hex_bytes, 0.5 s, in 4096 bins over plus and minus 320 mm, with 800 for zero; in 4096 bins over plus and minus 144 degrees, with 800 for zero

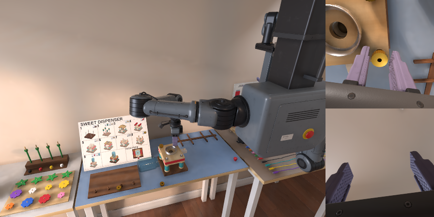R 598 432 1229, -27 -30 91, -87 49 -9, 94. L 60 716 966, 0 100 0, 1 0 100, 34. Base. Camera 845, -1 44 90, 100 2 0

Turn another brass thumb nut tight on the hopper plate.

8008008008008008000008027FE8017FC7FE47DA46800800800
